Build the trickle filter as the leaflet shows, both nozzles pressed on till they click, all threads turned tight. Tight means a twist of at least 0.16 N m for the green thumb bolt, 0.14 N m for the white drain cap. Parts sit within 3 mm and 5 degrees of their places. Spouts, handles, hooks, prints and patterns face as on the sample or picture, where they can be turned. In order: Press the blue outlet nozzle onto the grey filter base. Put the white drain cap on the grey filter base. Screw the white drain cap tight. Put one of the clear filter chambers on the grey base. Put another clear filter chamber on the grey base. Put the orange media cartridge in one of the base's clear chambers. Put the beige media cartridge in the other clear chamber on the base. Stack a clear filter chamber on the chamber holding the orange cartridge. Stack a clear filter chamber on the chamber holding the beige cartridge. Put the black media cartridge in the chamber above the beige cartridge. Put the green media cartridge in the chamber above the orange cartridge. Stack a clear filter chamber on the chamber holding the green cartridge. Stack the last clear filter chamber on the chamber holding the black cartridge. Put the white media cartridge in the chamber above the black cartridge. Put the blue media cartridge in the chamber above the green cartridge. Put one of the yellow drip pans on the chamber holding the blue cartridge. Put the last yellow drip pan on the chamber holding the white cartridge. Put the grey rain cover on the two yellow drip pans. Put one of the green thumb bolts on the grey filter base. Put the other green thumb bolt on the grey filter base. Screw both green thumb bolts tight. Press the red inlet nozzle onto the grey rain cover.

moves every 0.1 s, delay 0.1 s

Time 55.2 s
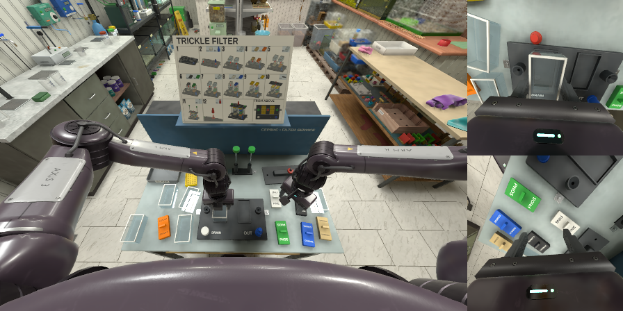C554 R559660307500600501430499571074e615554276 L484668305500600499600500500058e418567302 E500552

R533501508500481500500
R533502508501481499500
R533502508500481499500e510504484
R533502508500481500500
R533502508500481500500
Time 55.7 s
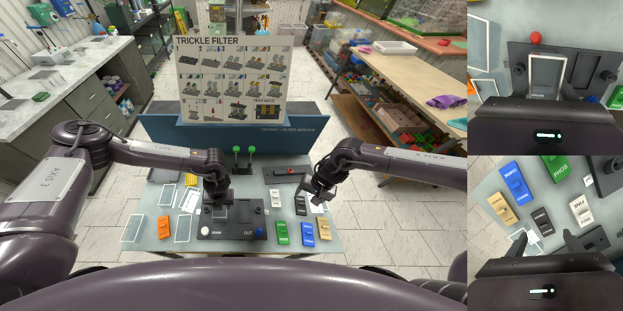C554 R578661312500600500409500542074e622555265 L484668305500600499600500500058e418567302 E500552

R533502509501481499500
R531502508500482499500
R528503506500483500500
R520506504500486500500
R512508502500489499500e499506501 Le501501500
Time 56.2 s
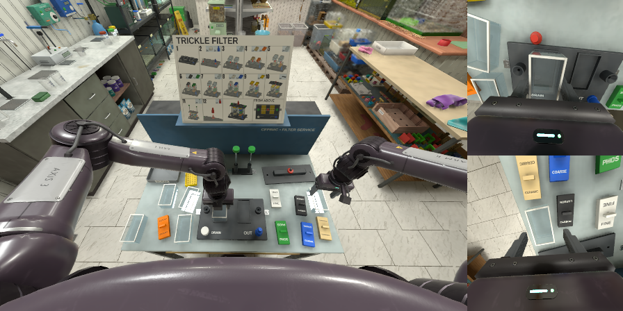C554 R594664317500600500401500511074e624555261 L484668305500600500600500500058e417567302 E500552

R504508501501493500500
R501507499501497500500
R499503499
hold
hold
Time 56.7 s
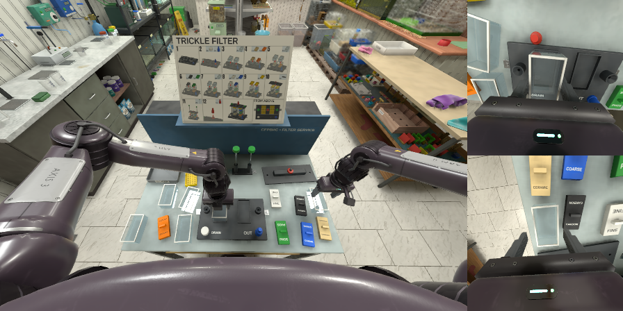C554 R595667317500600501400500504074e624557261 L484669305500600499600500500058e417568301 E500552

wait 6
R498499499 L498500499
R497499499 L497500499
hold
hold
hold
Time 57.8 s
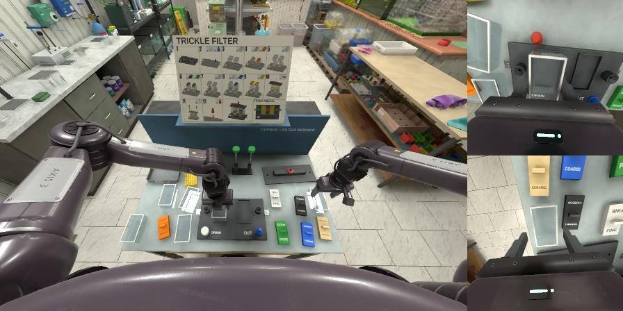C554 R595667317500600501400500504074e624557261 L484669305500600499600500500058e417568301 E500552

R499506498499500500500 L499503499
R499514498 L499508499
R499518498 L499509499
R498517499 L499508500
R499516499 L500507499501500500500e504502501
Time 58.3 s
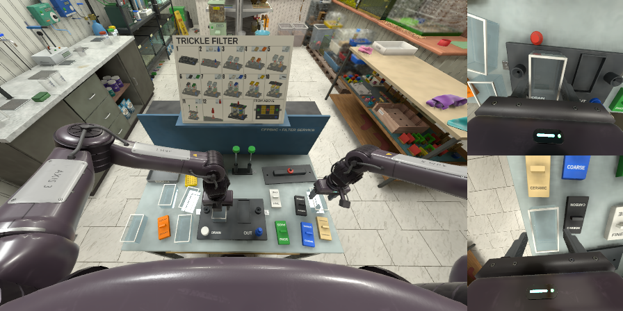C554 R595675317500600500400500504074e622560264 L483673305500600499600500500058e418570301 E500552

R499515498 L499506498e505502501
R499511498 L499503499e503500501
R499506499 L499501499
R499502500
hold
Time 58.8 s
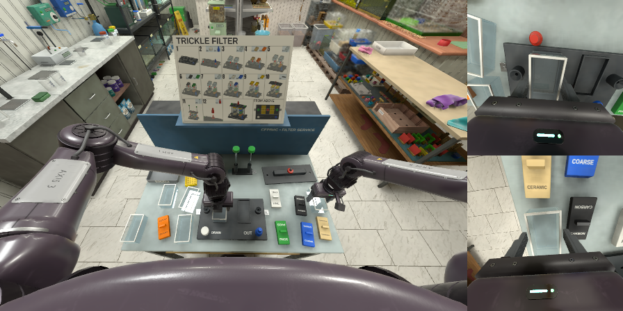C554 R595680317500600500400500504074e621562267 L484674305500600500600500500058e418570301 E500552

hold
hold
R499499499500500500481 L499500499500500500512
hold
hold
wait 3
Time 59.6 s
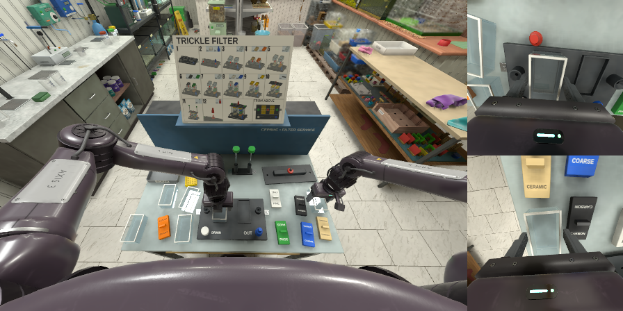C554 R595680317500600500400500504074e621562267 L484675305500600500600500500070e418570301 E500552

hold
hold
R499493498 L499493499
R499484498500500500496 L499482499
R493475499 L498476499500497500500
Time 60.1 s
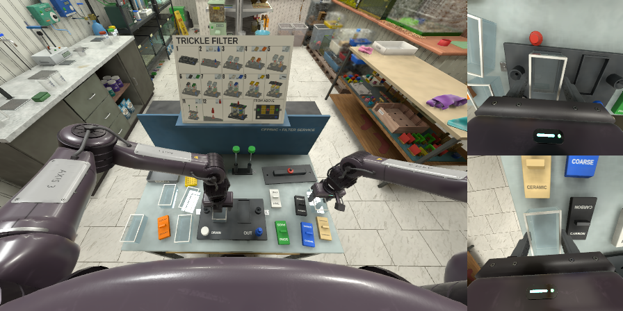C554 R595678316500600500400500504058e622561265 L484672305500600500600500500070e418568301 E500552

R482469497 L496478498500493500500
R470472495 L492484497500488500460
R458481494500499499500e493496515 L485491495500484500460
R451488493e488496524 L479496494500482500460
R449491493 L477499494500481500500
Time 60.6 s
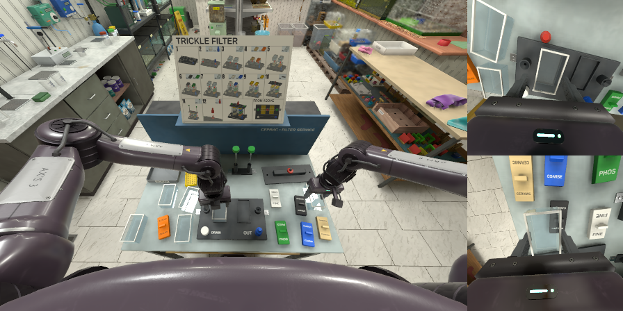C554 R579666315500600500400500503058e620557269 L479664304500600500598500520067e410565299 E500552

R449492492 L477500493500481500468
R450492491500499501500 L477500493500481500500
R450492492 L477500492500481500500
R450494492 L477500492500482500500
R450496492e468502533 L476500493500482500500
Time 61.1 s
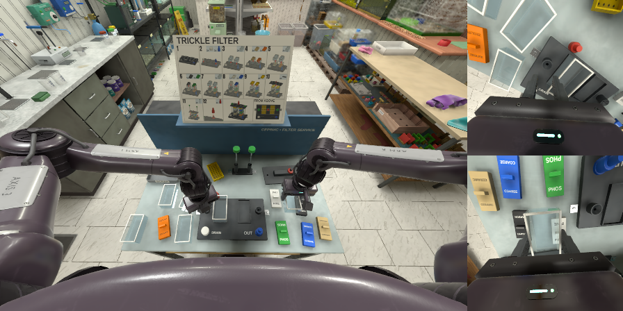C554 R552662311500600500400500502058e609559283 L467664300500600500584500554028e398566291 E500552

R449497493500499500500 L476500493500481500500
R449499493 L477500493500481501500
R450502492 L477500493500482501500
R452504492 L478499493500482500500
R456505493500499500500 L478499492500481500500
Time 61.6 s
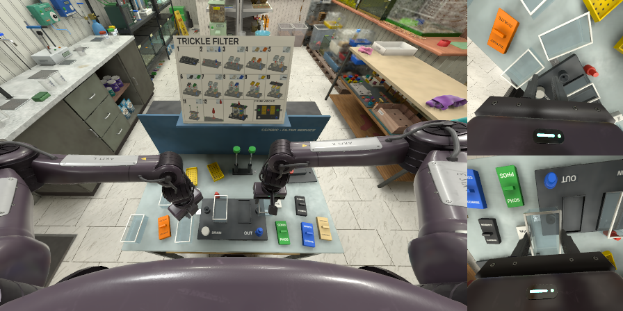C554 R525662307500600500400500501058e589563299 L454664297500600500560500580028e387566281 E500552

R464507494 L478500493500481500500
R475510495 L478500493500481500500e484494481
R486511496 L478500493500481500500
R496510499 L479499493500482500500
R501507499 L479499493500482501500
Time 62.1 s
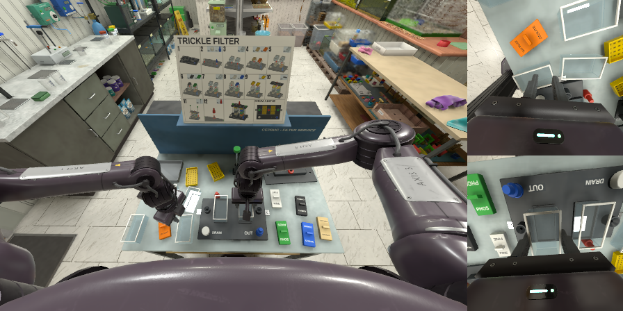C554 R510667305500600500400500500058e577569303 L442664293500600500527500596028e378564269 E500552

L479499493500481501500
L478500493500481500500
L478500493500482500500
L479500493500482500500
L481501494501482500500
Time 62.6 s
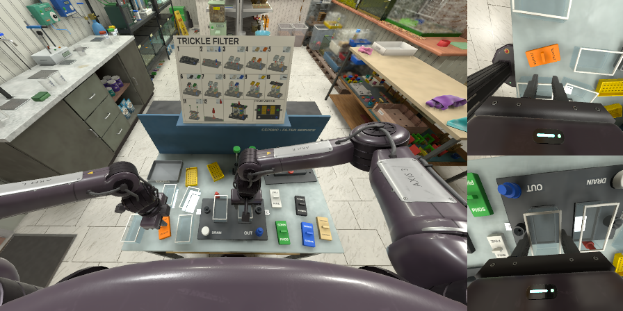C554 R510669305500600500400500501058e577569303 L429664290500600500491500600028e372562255 E500552

L486503495501485500500
L493506497500488500500
L497507498500491500500
L500507499500495500500
L500505499
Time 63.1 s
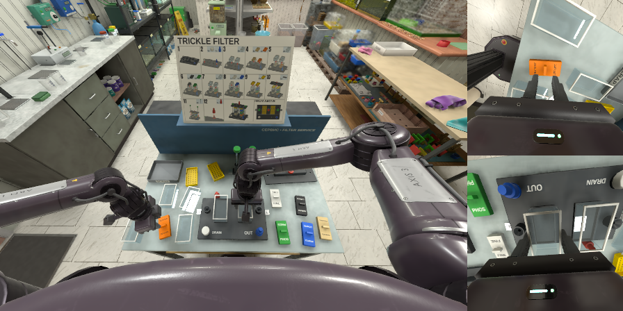C554 R510669305500600500400500501058e577569303 L424668289500600501467500595028e371562251 E500552

hold
hold
hold
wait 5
L502499499
R502500499 L503499499
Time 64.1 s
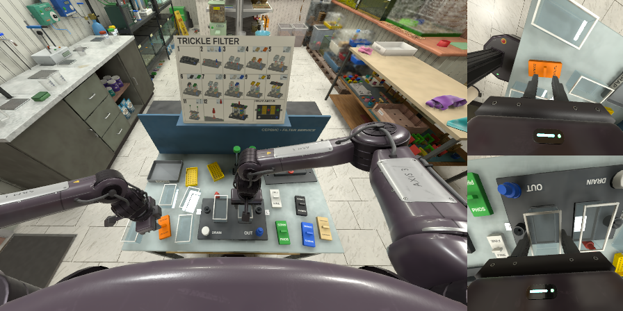C554 R510669305500600500400500501058e577569303 L424669289500600500467500594028e371562251 E500552

R503500499 L503499499
hold
hold
hold
R501503499 L500510499
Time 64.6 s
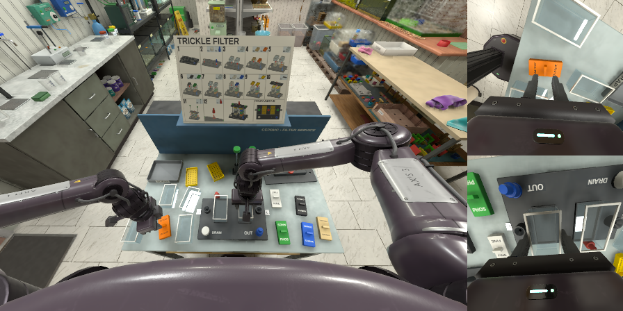C554 R511669305500600500400500501058e577569303 L424668289500600500467500594028e371562251 E500552

R501507499 L500520499500499501500
R501509499e498501501 L500524498
R501508499500500501500 L501522499
R501507499 L501517499e505505511
R501506499 L501510498
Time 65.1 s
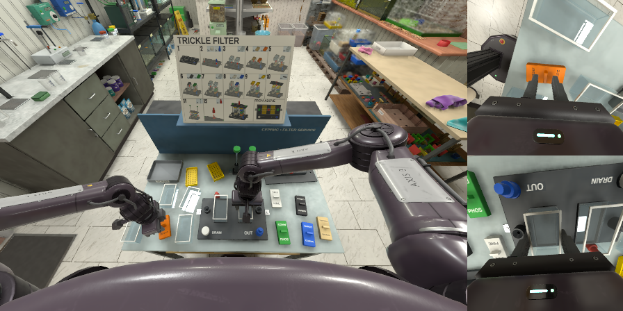C554 R511673305500600499400500500058e577570303 L424679289500600500466500594028e373566256 E500552

L501504499
R501501499
R501500499
hold
R501500499500500500512 L500499499500500500472
hold
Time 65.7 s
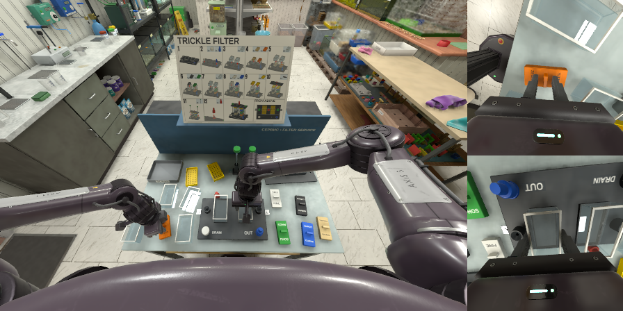C554 R511674305500600499400500500058e576571303 L424681289500600500466500594028e373566257 E500552

L501499499
hold
hold
hold
R501498499 L501497499
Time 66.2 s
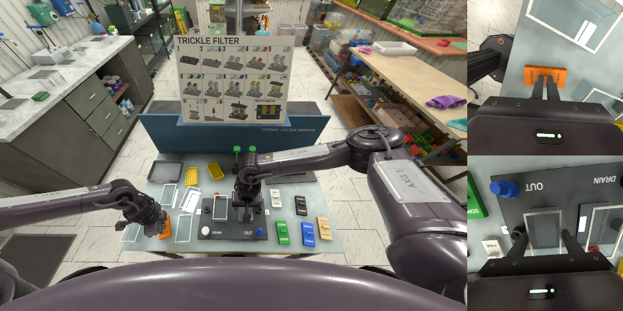C554 R511674305500600499400500500070e576571303 L424681289500600500466500594007e373566257 E500552

R501488499 L501488499500501500500
R501478499 L503477500
R504475498500504500500 L510466501500503500500
R509478497500509500460 L519460502500505501500
R519487495500514500460 L533467505500506501500
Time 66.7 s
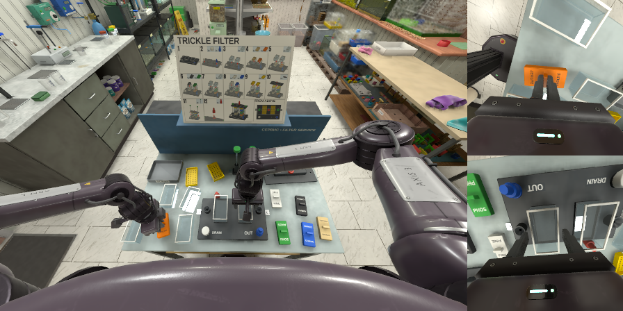C554 R512666305500600499400500505070e581566302 L427670289500600500470500595007e372563256 E500552

R530496494500517500460 L545478507499506500500e519500544
R534500493500518500500 L551486509499506500500
R535500493500518500500 L553492509500505500500
R534500492500518500471 L553494508500505500500
R534500491500518500500 L552494508500505500500e546499548
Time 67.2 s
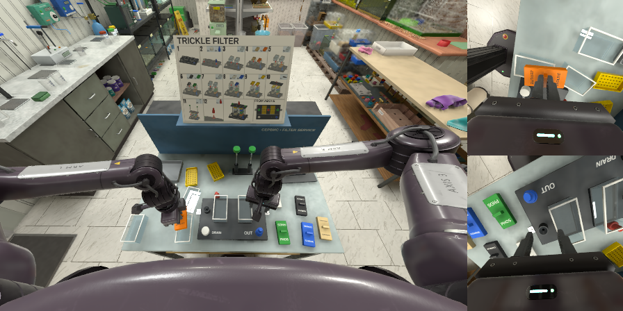C554 R527664302500600500407500537036e597566293 L452660294499600500480500598007e387566281 E500552

R534500491500518500500 L552494508500505500500e551486547
R534500491500518499500 L552493509501505500500e552487539
R534500492500518499500 L552493508500505500500e555487532
R534500492500518500500 L552494508500505499500e554488525
R534500492500518500500 L551494509500505499500e552494518
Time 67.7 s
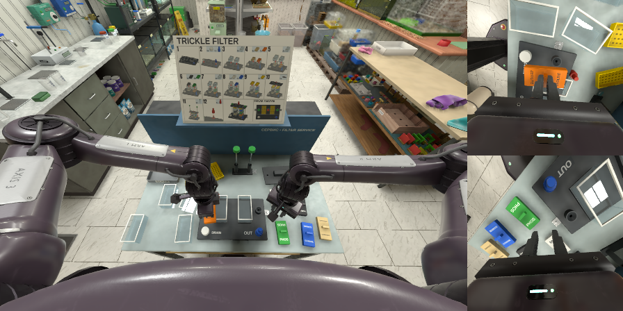C554 R546664298500600500425500567028e613564279 L480657299499600500490500599007e416559302 E500552

R533500492500518500500 L550494508500505500500e550499513
R532500492500518500500 L547495507501505500500e546500509
R532500492500518500500 L541496507501504499500e540501505
R533499492500518499500 L531500505500503499500
R532499493500518499500 L521505503500503499500
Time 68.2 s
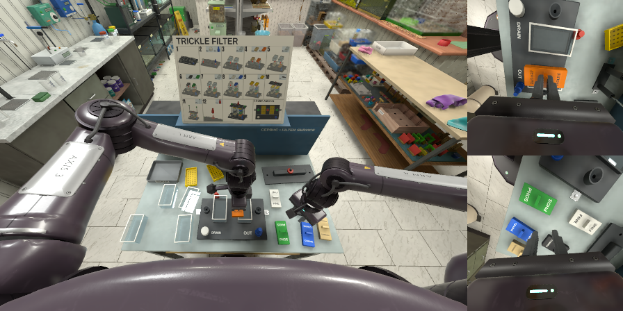C554 R565664294499600500453500588028e623561260 L506655304499600500498500600007e439559307 E500552

R531499493500518500500 L509508501
R532499492500519500500 L501508500
R533500492500518500500
R532500492500518500500 L499501499
R531500493500517499500
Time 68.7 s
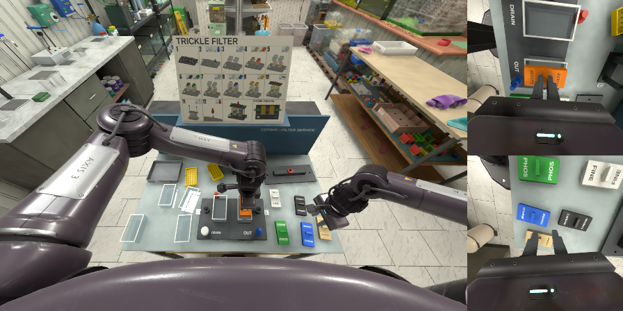C554 R583665290499600500487500599028e629559242 L510659305500600500500500600007e442561307 E500552

R528501494500516499500
R519504495500513500500
R510507497500510500500
R504508498500506500500
R500506499500503499500
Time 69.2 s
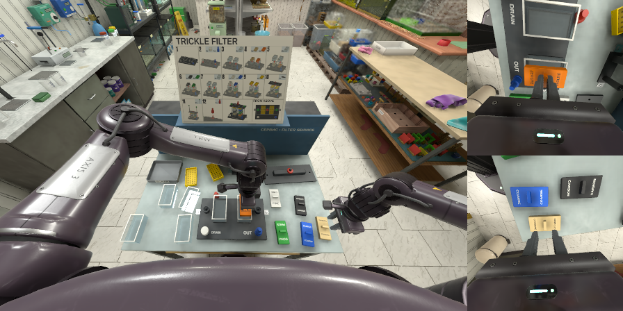C554 R594667288499600500512500599028e629558236 L510659305500600500500500600007e442561307 E500552

R499503499
R499500499500500500500
hold
R499499499
hold
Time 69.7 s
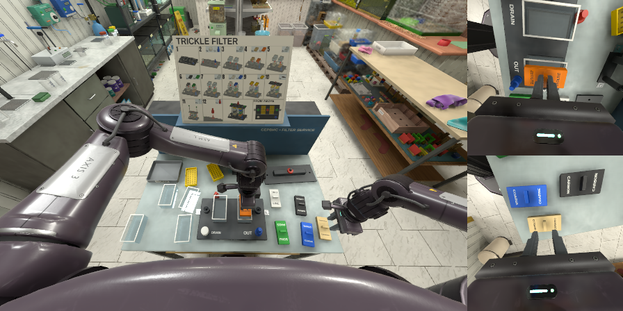C554 R595669288500600500514500599028e629558237 L510659305500600500500500600007e442561307 E500552

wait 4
R497499499 L497499499
hold
hold
hold
L499504499
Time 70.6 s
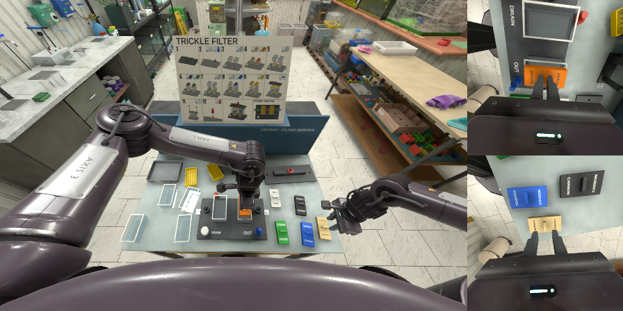C554 R594669288500600500514500599028e629558237 L509659305500600500500500600007e442561307 E500552

R499501498 L499510499
R498509498 L499517498
R498519499 L499522499501501500500
R498523499 L499522499
R498522499 L499520499
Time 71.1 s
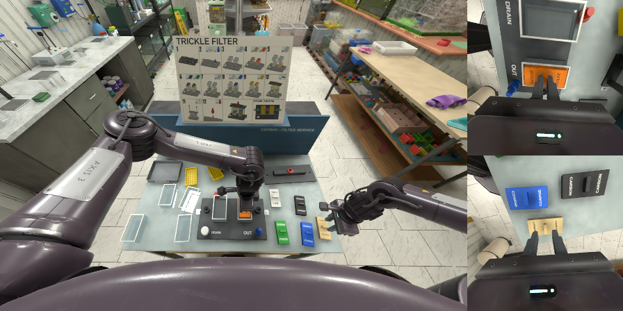C554 R594675288500600499513501599028e629560241 L509667305499600501501499600007e443567306 E500552

R499516499501500499500 L499514499
R499510498 L498509499
R498504499
L499500498
R500499499
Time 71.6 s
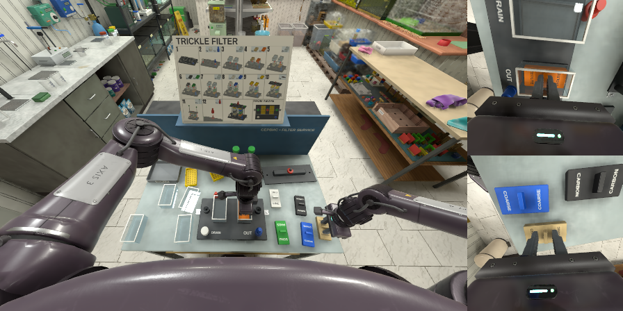C554 R593682288500600500513500599028e628562245 L509673305500600501501499600007e444569306 E500552

R500499499500500500472 L499500499500500500515
hold
hold
hold
hold
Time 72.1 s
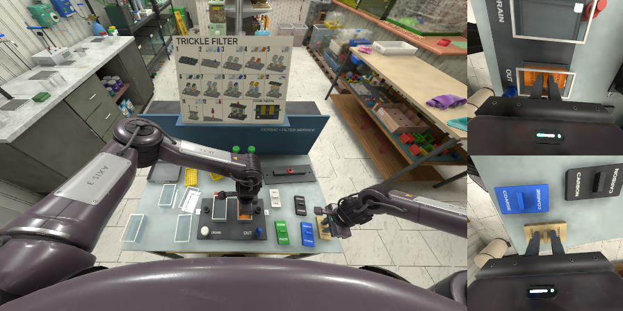C554 R594681288500600500513500599008e628561244 L509673305499600500501500600022e444569305 E500552

hold
R499497499 L499498499
R499489499 L499489499e501491502
R497480499 L499480499
R488473500500499500500 L496477498500504500500
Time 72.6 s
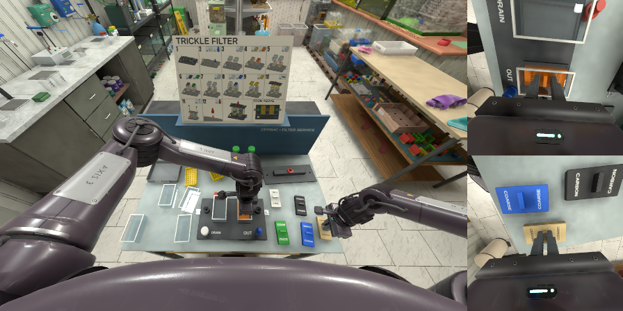C554 R593678288500600500513500599007e628560241 L509670305499600501501499600022e443566306 E500552

R478470502e501495504 L492480496500509500540
R466475505500498500500e498498518 L482488494500514500540
R458482506e495501530 L473495493499517500540
R454487506500499500500 L468499492499518500540
R453488507500498500500 L468500491500517500540
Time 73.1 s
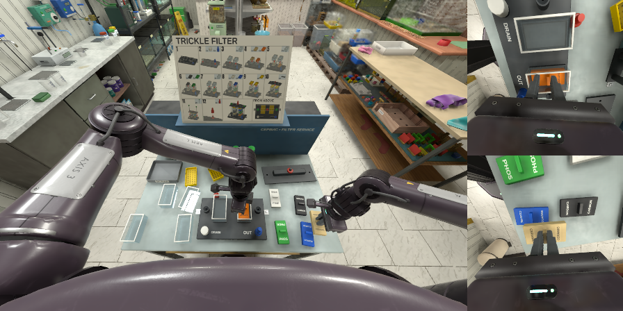C554 R577666291500600501511499599007e626560252 L500663303499600500524500597034e433560306 E500552

R453489506 L469500490500517500532
R453489506500499500500 L469499490500518500500
R453489506500499500500 L469499490500518500500
R452489506500498500500e471503547 L468500490500517500500
R452489506e466500546 L468500490500517500500
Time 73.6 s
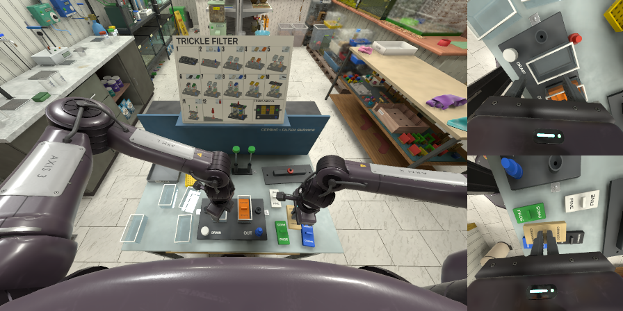C554 R552660294500600500508500600007e614563277 L484663298499600500555500584073e419555303 E500552

R452489506500499500500e462496544 L468499491500518500500
R452490507500499501500e456489541 L469499491500518500500
R453492506500498500500e454486538 L469499490500517500500
R453493506500498500500e452490533 L469500490500517500500e468498484
R452494506e453495526 L469500490499517500500e464509480
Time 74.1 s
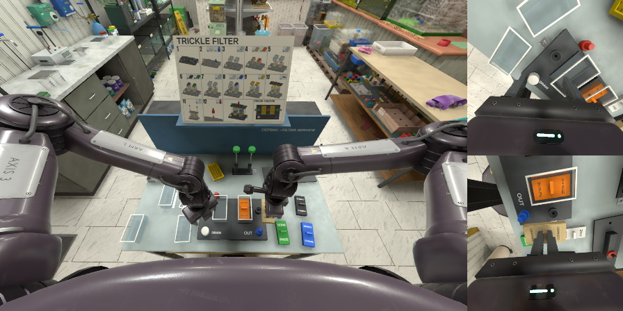C554 R526655298500600500505500600007e591558298 L467663293500600501580500561073e404552296 E500552

R452495506500499501500e450491522 L469500490499518500500e461512474
R452497507500498500500e450491518 L469500491500518500500
R453499507500498500500e451499512 L470499491500518500500e465509469
R455499506e457504508 L471499491500517500500e466514463
R460500505501499501500e461505506 L473500491500516501500e472511466
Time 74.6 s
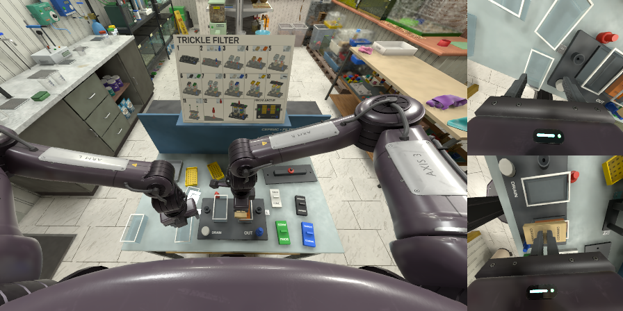C554 R500654302501600500503500600007e564556307 L450663288500600500595500531073e384557279 E500552

R465502504e466505502 L477501492501516501500e478506471
R474505504500499501500 L485504494500513500500e487502481
R484508502 L492508497500509500500e495503491
R493509501500499500500 L498508499500506500500
R499508500 L500506499
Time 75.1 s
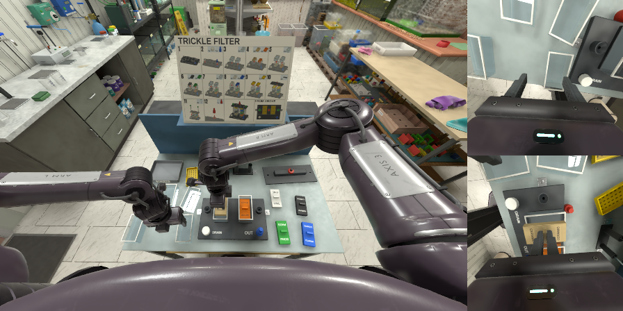C554 R485657305500600500501500600007e552559307 L441666286500600500600500507073e379560270 E500552

R501504499 L501503499500501500500
hold
hold
hold
hold
